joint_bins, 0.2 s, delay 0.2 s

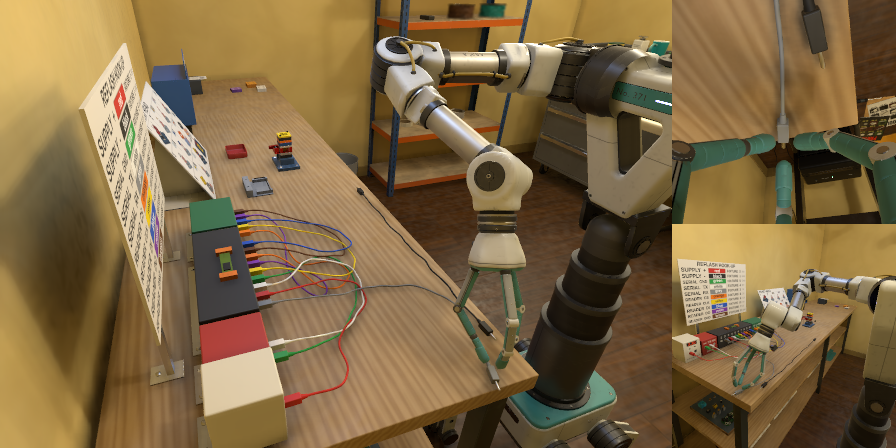R joints 98 21 -115 128 55 -47 -11, 443 172 39, 16 47 -87, -68 68 25, 20, tips 0 -16 200, 15 9 199, -14 8 199. Torso joints 316. Base. Camera 836 505 567, -28 -80 -53, -94 33 0

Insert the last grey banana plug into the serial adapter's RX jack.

126 127 125 125 124 131 127 30 128 128 128 128 128 128 128 128 128 128 128 128 128
